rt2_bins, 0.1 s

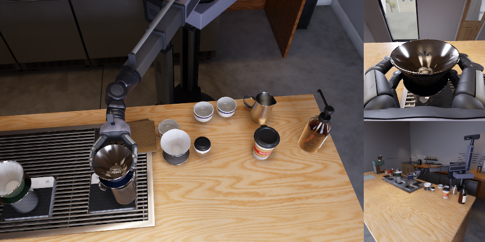R 457 -949 194, 69 -70 -15, -71 -70 1, 102, tips 18 -58 147, 18 59 147, -18 47 147, -18 -44 147. Camera 903 -1165 1052, -38 44 -81, 77 64 0

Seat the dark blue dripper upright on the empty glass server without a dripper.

0 130 127 128 128 128 128 79 128 128 128 128 128 128 128 128 128 128 128 128
